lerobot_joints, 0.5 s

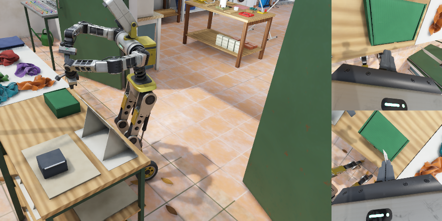R joints 96 43 -85 106 -90 74 -2, 483 -97 262, 28 32 -91, 89 -43 13, 0. L joints 103 39 -109 88 -60 64 40, 498 117 196, -1 -41 -91, 0 -91 41, 0. Torso joints 449. Base. Camera 727 1828 1114, -40 -73 -55, -89 45 6
{"right_j1.pos": 96.2, "right_j2.pos": 42.7, "right_j3.pos": -84.7, "right_j4.pos": 105.7, "right_j5.pos": -89.7, "right_j6.pos": 73.8, "right_j7.pos": -1.6, "right_grip.pos": 0, "left_j1.pos": 103.0, "left_j2.pos": 38.8, "left_j3.pos": -108.6, "left_j4.pos": 87.6, "left_j5.pos": -60.3, "left_j6.pos": 64.0, "left_j7.pos": 40.2, "left_grip.pos": 0, "t1.pos": 449.1, "forward.pos": 0.0, "left.pos": 0.0, "turn_left.pos": 0.0}

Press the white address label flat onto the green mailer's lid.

{"right_j1.pos": 87.2, "right_j2.pos": 31.9, "right_j3.pos": -86.9, "right_j4.pos": 90.9, "right_j5.pos": -100.7, "right_j6.pos": 52.7, "right_j7.pos": -40.2, "right_grip.pos": 0, "left_j1.pos": 94.3, "left_j2.pos": 25.5, "left_j3.pos": -107.0, "left_j4.pos": 59.7, "left_j5.pos": -58.5, "left_j6.pos": 63.0, "left_j7.pos": 36.5, "left_grip.pos": 0, "t1.pos": 446.9, "forward.pos": 0.0, "left.pos": 0.0, "turn_left.pos": 0.0}
